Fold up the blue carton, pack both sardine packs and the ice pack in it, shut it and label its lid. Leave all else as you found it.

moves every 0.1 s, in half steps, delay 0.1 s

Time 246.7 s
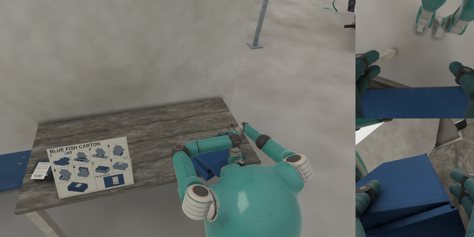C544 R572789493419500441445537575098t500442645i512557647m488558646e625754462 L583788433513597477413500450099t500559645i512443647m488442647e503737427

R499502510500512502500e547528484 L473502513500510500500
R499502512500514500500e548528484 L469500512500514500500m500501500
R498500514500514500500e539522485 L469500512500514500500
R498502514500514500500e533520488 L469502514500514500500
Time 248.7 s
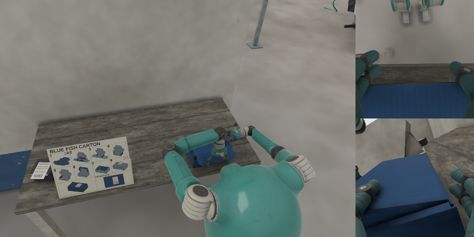C544 R572789504404500473475538589099t500441646i512557647m488558646e648766451 L563788443505597475402500481099t500559645i512443647m488443647e492733425

R498498502496500500500 L523500489500486500500m500499500
R498496502494500499500 L526500499500488500500
R498494504487500495500 L516500512m500501500
R499492506481500494500 L500498520
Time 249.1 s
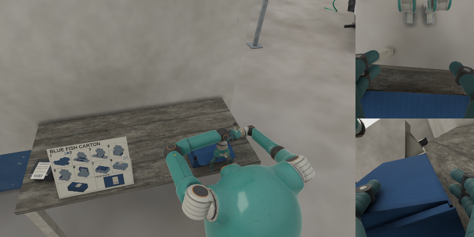C544 R572788505404500473476545586099t500442646i512557647m488558646e648766452 L566788444507597475403500474099t500559645i512443647m488442647e495734426

R499490506477500493500 L493496525
R499490508475500493500 L491494527
R497490508475500493500 L491494525504500502500
R497492508475500495500 L491494527508498503500
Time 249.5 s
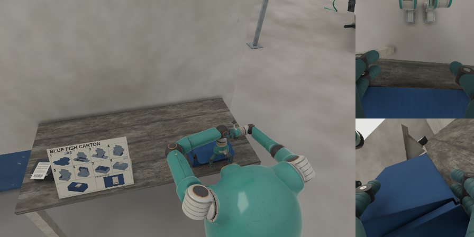C544 R571786506404500473478559578100t500442646i512557647m488561646e647764453 L565787448506597476403500475099t500559645i512443647m488442647e495732427

R499496506481500496500m500496501 L490494531513498505500
R498498502487500495500m500494501 L488496538519496506500
R498498502489500495500 L487498540521496506500
R500500502490500497500m500492502 L487500540521496506500m500500499
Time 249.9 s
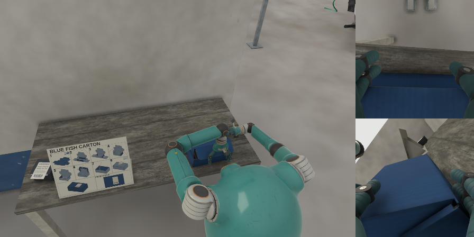C544 R571785508404500473480567571101t500442646i512557647m488562646e646763455 L564786455503599488403500476099t500559645i512443647m488443647e495730427

R500500500490500497500m500491502 L488502538519496506500
R500498500490500497500m500491502 L488502538517498506500
R498498500490500497500m500491502 L488502538517498504500
R498498500490500497500m500490501 L488502536515498504500
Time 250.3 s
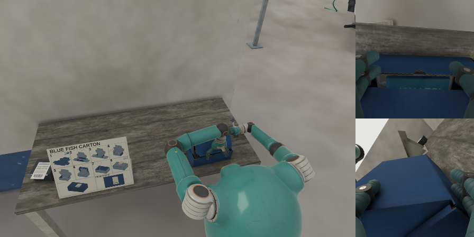C544 R571785508404500473482572566100t500442646i512557647m488561646e645762455 L561787463500600501403500476099t500559645i512443647m488443646e495728428

L493500523
Rm500489501 Lm500500501
hold
Rm500489501 Lm500499501
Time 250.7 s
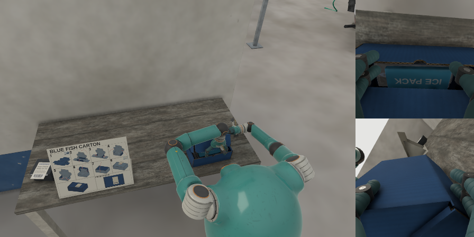C544 R571784509404500474482574564100t500441646i512557647m488559646e645762455 L560787466498600505403500475099t500559645i512443647m488443647e495727428

hold
Rm500489502 L498500502
R501504494508498503500m500489502 L498502504504498500500e496492500
R501506492519498506500m500488502 L499502506508498501500
R503510490523500505500 L497500506510498503500m500500499
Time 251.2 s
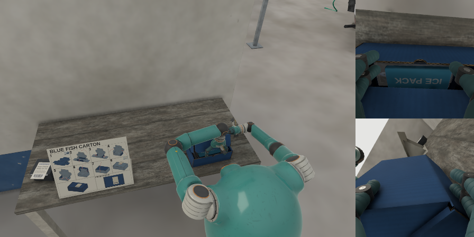C544 R571784509404500473481571567099t500441646i512557647m488556647e645762455 L560787466498600507403500476099t500559645i512443647m488442647e495726428

R504514485523500505500 L497498506510498501500
R504518485523500507500t500501500m500496500 L498498504510498501500
R502518486523500507500m500497500 L498500500510498501500
R504518485523500507500m500498500 L500498498510498501500
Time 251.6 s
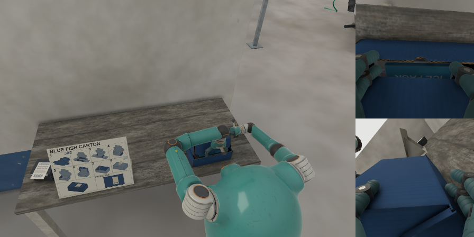C544 R571785507404500473478559577097t500440645i512557647m488552648e647764453 L560788467496599514403500476098t500559645i512443647m488443647e494726428

R505516487523498505500t500502500m500499500e507506495 L501498494510498501500
R503516488523498505500t500502500m500500499e505504495 L503500490506498501500m500499500
R503516490523500505500m500500499 L502498486504498502500
R503512492515500504500m500501499 L503498490m500499500
